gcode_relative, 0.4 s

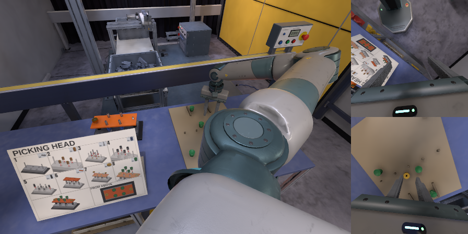R 224 -748 93, 0 1 -100, 100 8 0, 44. L 498 155 367, 0 0 -100, 0 100 0, 128. Base. Head -62 45. Camera 91 -75 725, 33 -63 -70, -89 -46 0

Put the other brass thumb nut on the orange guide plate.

T1 G91 G1 X-3.6 Y-2.3 Z-12.1 A0.1 B-0.1 C0.6 S43.7
T2 G91 G1 X0.3 Y-0.1 Z-0.1
